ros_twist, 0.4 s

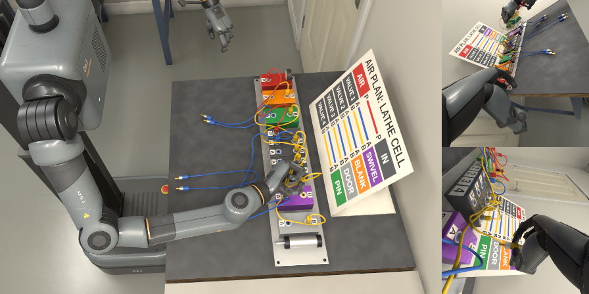R 656 -227 146, 90 -4 -43, 21 91 35, 0, tips 16 33 107, 25 55 109, 6 46 63, -14 43 56. L 438 354 123, 0 1 -100, -57 82 1, 39, tips 17 -8 116, 27 -85 117, 6 -44 75, -13 -40 66. Base. Camera 452 -737 1137, -2 54 -84, 100 -4 -5

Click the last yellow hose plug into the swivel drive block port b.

right_twist: {linear: {x: 0.023, y: -0.003, z: -0.084}, angular: {x: 0.00, y: 0.00, z: 0.00}}
right_gripper: {position: 0.000}
right_thumb: {thumb_x: -0.001, thumb_y: -0.009, thumb_z: 0.005}
right_index: {index_x: 0.002, index_y: 0.007, index_z: 0.007}
right_middle: {middle_x: 0.000, middle_y: 0.000, middle_z: 0.000}
right_ring: {ring_x: 0.000, ring_y: 0.000, ring_z: 0.000}
left_twist: {linear: {x: 0.000, y: 0.000, z: 0.000}, angular: {x: 0.00, y: 0.00, z: 0.00}}
left_gripper: {position: 0.040}
left_thumb: {thumb_x: 0.000, thumb_y: 0.000, thumb_z: 0.000}
left_index: {index_x: 0.000, index_y: 0.000, index_z: 0.000}
left_middle: {middle_x: 0.000, middle_y: 0.000, middle_z: 0.000}
left_ring: {ring_x: 0.000, ring_y: 0.000, ring_z: 0.000}
cmd_vel: {linear: {x: 0.000, y: 0.000}, angular: {z: 0.000}}
